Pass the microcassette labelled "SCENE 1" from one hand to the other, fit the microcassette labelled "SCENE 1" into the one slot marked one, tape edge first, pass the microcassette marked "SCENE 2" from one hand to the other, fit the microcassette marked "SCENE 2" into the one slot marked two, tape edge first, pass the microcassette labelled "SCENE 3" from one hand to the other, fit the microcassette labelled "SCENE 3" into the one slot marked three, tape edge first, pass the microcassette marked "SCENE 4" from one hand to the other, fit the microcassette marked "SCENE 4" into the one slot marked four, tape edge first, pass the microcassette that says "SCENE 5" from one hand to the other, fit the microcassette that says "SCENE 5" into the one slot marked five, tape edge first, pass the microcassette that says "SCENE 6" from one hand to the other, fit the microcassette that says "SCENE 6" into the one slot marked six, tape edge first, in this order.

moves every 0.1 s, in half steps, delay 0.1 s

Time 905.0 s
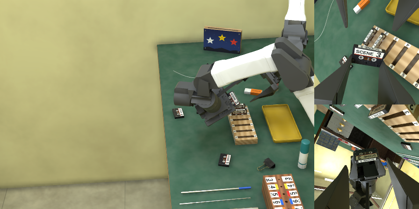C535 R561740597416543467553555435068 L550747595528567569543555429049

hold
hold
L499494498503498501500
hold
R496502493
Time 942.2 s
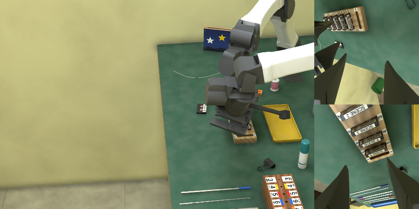C535 R553750588496594467597496477068 L552737553488585552457542420068

R470502536503546494500 L495500556492518542500
R470504536503546494500 L495500556492520542500
R470506536504546495500 L495498556492520542500
R470504533504546495500 L495500556492520542500
R471506535504546495500 L495500556492520542500
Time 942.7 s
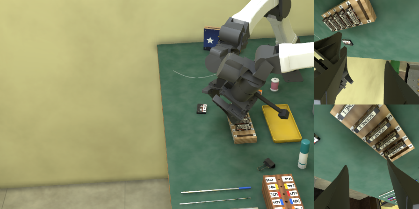C535 R547752595490596473584494446068 L551737565470581550436521426068

R471510535503546494500 L496498558492520542500
R472514536505546493500 L496498558493518541500
R471514535506546494500 L495498556493518541500
R471516535506546494500 L497500550493516536500
R471516535506546494500 L499500542494514529500
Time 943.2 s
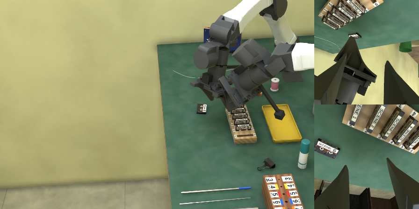C535 R541753602485597480561493421068 L550737577454572551423496436068

R471516535505546493500 L500500528495510519500
R471518535505546493500 L500500516
R470518536505546493500
R469518534504546495500 L501500502
R469520534504546495500
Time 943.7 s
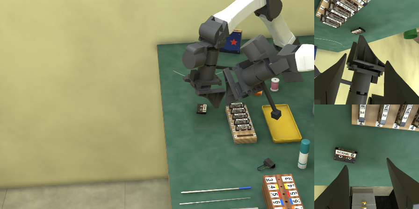C535 R535757609484598488531493405068 L550737582449568552421486440068

R469522534504546495500
R470528533505546493500
R470532533505544493500
R476532530503540494500
R482528524502532496500
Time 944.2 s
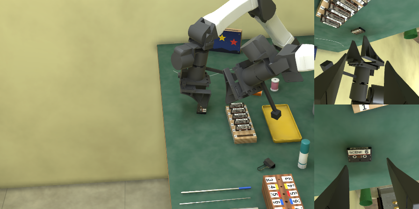C535 R528762616486599496498495400068 L550737582449568552421486440068

R487522517502522496500
hold
R497510506502506499500
hold
hold
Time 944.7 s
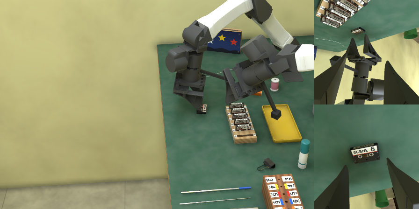C535 R526765618487599498486496401068 L550737582449568552421486440068

R500522500502500499500
R499536498500498500500
R498538501
R499528503
R498516504
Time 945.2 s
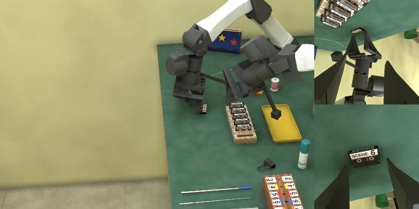C535 R527769618487599498487496401068 L550737582449568552421486440068

hold
hold
R503508501502500499476
hold
hold
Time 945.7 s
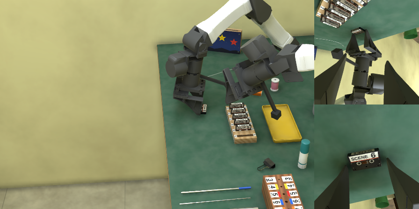C535 R527770617486599498487496401049 L550737582449568552421486440068

hold
hold
R501508502502500499494
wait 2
R502488499495506491500
R505468493487512482500
R509450483482518473500
R513444479479522471500
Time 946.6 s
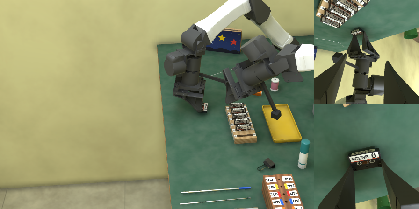C535 R527765616494600493481492402049 L550737582449568552421486440068

R517446474477524467500
R521450472475524468500
R523454468473524469500
R525458467473524469500
R526466465474524467500
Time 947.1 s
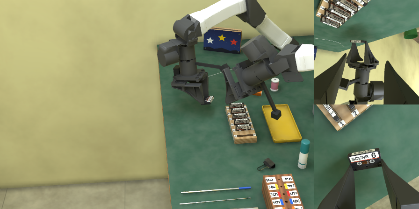C535 R532755610514595473462480410049 L550737582449568552421486440068

R526470460473524465500
R526472457475524464500
R527472455476522463500
R530476455479520459500
R528482456481518458500
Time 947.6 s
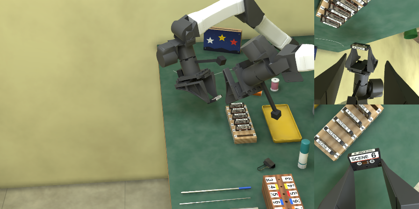C535 R538748601531583453442477422049 L550737582449568552421486440068

R529480454478518462500
R529476451476520466500
R532480452476520466500
R531480454477520467500
R525480463480516472500
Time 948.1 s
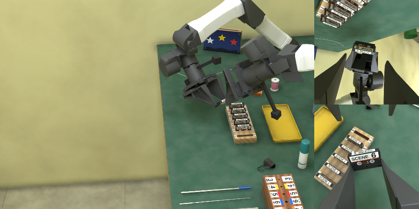C535 R544745591542563435426483435049 L550737582449568552421486440068

R519480473484514479500 L499502498
R512484484
hold
hold
hold
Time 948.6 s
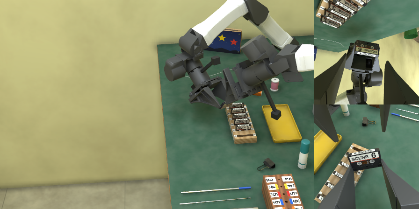C535 R546743588543555429421485440049 L549737582449568552421486441068

L487524514500500500500
R503494498497500499500 L477544525
L474546527
L481530520
L491514512
hold
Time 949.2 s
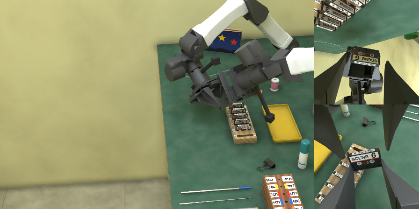C535 R546743588544555429421486440049 L545743586449568552421486440068

hold
L499502503500500500476
hold
hold
hold
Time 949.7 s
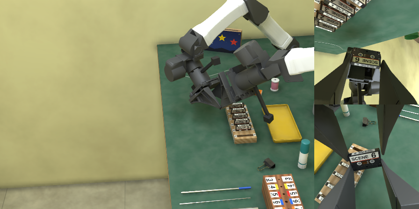C535 R546743588544555429421486441049 L546743586449568553421486441049

hold
L498502501500498500493
L498502501500498500504
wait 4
R502492499497500499519
hold
hold
hold
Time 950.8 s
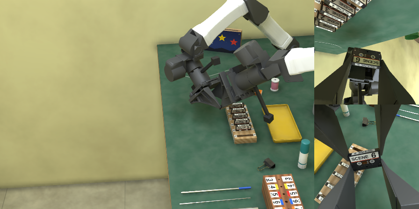C535 R546743588544555429421486441049 L546743586449568552421486441049

hold
hold
R495488507500498504500 L506506494498504501500
R483484526506494510500 L520510482496514500500
R479480540512488521500 L534516471494526501500
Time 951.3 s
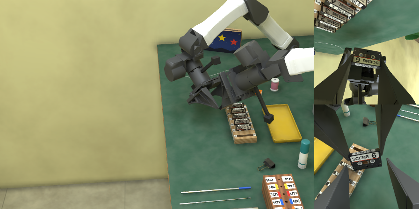C535 R545742589543557430422485439068 L547744585450569553419486443049

R480484550514486529500 L540518461494534501500
R489492553516482532500 L541522458493538504500
R495500551519480533500 L542528460493542504500
R498502549520480535500 L543538459492542502500
R500504548518480536500 L544552461491542501500
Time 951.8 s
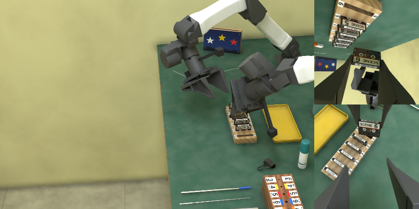C535 R543741600537574444435478428068 L555749577465571561407481468049

R501502546519478537500 L537558467491536501500
R503504545518478536500 L525556479494528501500
R501508546518480536500 L515544489497520502500
R503510545520480535500 L508528493
R503510542520480535500
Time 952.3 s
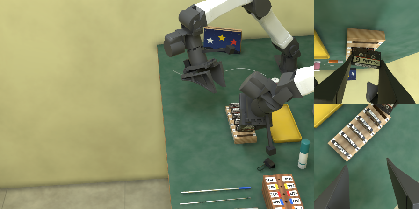C535 R543743609523588459454473416068 L560759573476574563403479488049

R504508539519478533500 L502506499
R502506536515480531500
R500504528512486525500
R499502519508490518500
R499500510
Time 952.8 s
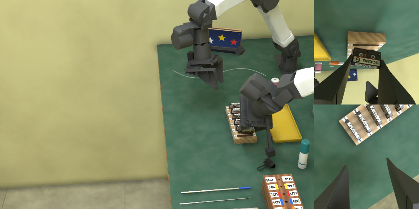C535 R543744616509596472470476408068 L560759573476573564403479489049

hold
hold
L503516498499500498500
L506524499496500498500
L504518495490498499500
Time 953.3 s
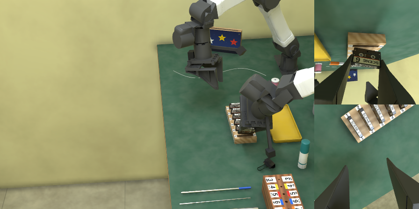C535 R543745616508596473471476407068 L560761572477574563403479489049

L502504496484500500500
L503500498476500498500
L504502500469500495500
L504504502465500490500
L504504502463502487500
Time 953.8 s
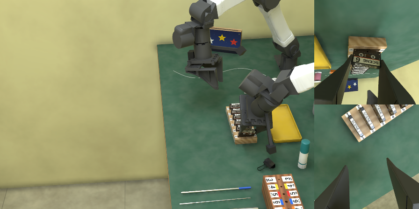C535 R543745616508596473471476407068 L560761573478583551403479493049

L502506503464502481500
L500510504468502477500
L498516504477502472500
L495518503485502469500
L496520505493502476500
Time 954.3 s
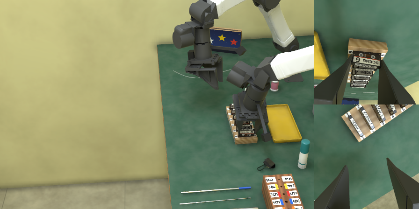C535 R543745616508596473471476407068 L560764574493594532400494497049

L496518505498500485500
hold
hold
hold
L500510500498500497512
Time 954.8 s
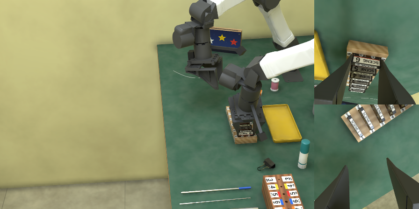C535 R543745616508596473471476407068 L559765574498595532400499497049

hold
hold
L498502501
L498486501501500502500
L496460500502500503500
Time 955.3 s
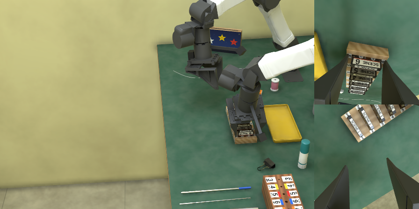C535 R543745616508596473471476407068 L559765574500595531400500497061

L497432495
L500412484504500502500
L508414461
L519430436
L524450424499500498500
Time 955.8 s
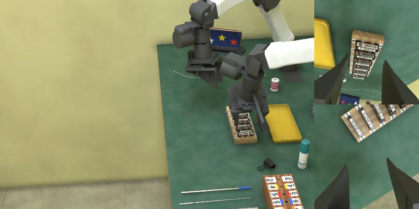C535 R543745616508596473471476407068 L560751568499595532400500497061

L519464432
L512478452
hold
hold
L502498496
